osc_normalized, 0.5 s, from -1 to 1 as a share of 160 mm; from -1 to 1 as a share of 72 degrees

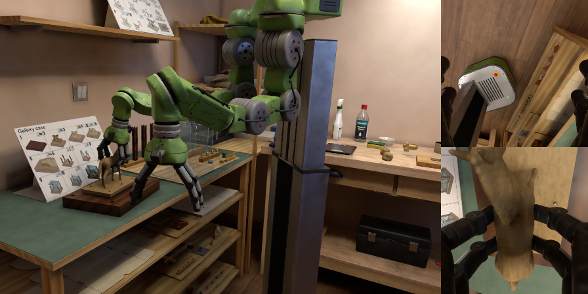R 586 -165 967, 22 -14 -96, -83 49 -27, 29, tips 19 -23 146, 18 22 146, -18 21 145, -18 -20 145. L 440 450 1045, 0 0 -100, 92 -39 0, 126, tips 18 74 147, 18 -74 147, -18 -74 147, -18 74 147. Base. Camera 524 1223 1356, -25 -94 -23, -97 25 4

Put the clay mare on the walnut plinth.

[0.001, 0.001, -0.044, 0.000, 0.000, 0.000, 0.47, 0.001, -0.148, 0.054, 0.000, 0.196, 0.088, 0.000, 0.173, 0.072, 0.000, -0.165, 0.070, 0.000, 0.000, 0.000, 0.000, 0.000, 0.000, -1.00, 0.000, 0.000, 0.000, 0.000, 0.000, 0.000, 0.000, 0.000, 0.000, 0.000, 0.000, 0.000, 0.000, 0.000, 0.000]
